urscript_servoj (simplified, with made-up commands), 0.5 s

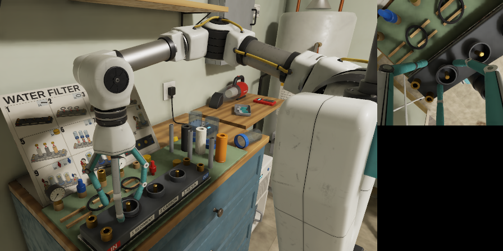R joints 109 3 -101 96 -75 79 60, 378 159 56, -1 0 -100, -87 -50 1, 66, tips 0 -39 200, 34 20 199, -34 19 200. Torso joints 322. Base. Camera -37 363 433, 66 -65 -38, -70 -71 2
servoj([1.9014, 0.0503, -1.7599, 1.6702, -1.3072, 1.3784, 1.0438])
rq_move(159)
set_thumb([0.000, -0.039, 0.200])
set_index([0.034, 0.020, 0.199])
set_middle([-0.034, 0.019, 0.200])
set_torso([0.322])
set_base([0.000, 0.000, 0.0000])

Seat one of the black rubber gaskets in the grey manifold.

servoj([1.9071, 0.0507, -1.7542, 1.6662, -1.3011, 1.3849, 1.0404])
rq_move(162)
set_index([0.032, 0.019, 0.199])
set_middle([-0.032, 0.020, 0.199])
set_base([0.000, 0.000, 0.0002])
